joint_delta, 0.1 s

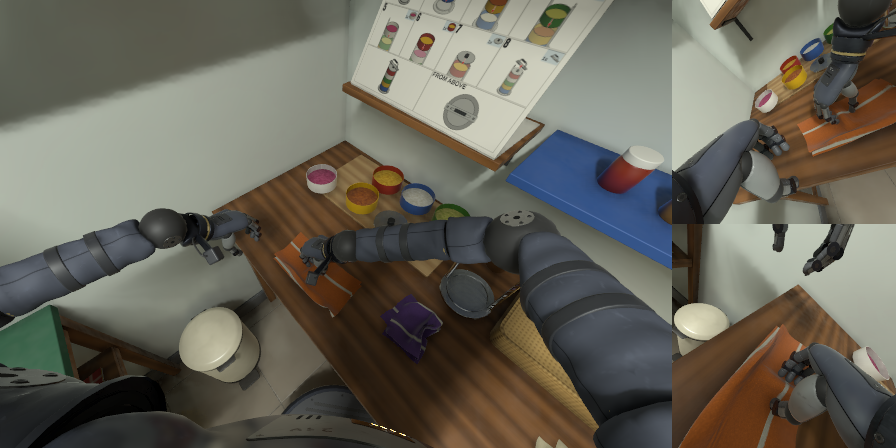R joints 70 4 -117 75 46 -28 45, 485 123 15, 0 0 -100, 54 84 -1, 32, tips 14 23 125, 21 70 125, 4 70 125, -12 71 121, -28 71 109. L joints 14 71 -37 117 52 -39 16, 463 290 133, 8 -4 -100, -88 47 -9, 40, tips 15 -20 125, 21 -75 125, 4 -75 125, -13 -75 122, -28 -77 109. Torso joints 792. Base. Head 8 52. Camera 123 11 697, 61 9 -79, 14 -99 0

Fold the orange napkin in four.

R498498496494506502496491t500505500i500495500m500495500r500496500l501495500 L502499500499502499498501t500500500i500500500m500500500r500500500l500500500 B500500500 E501500
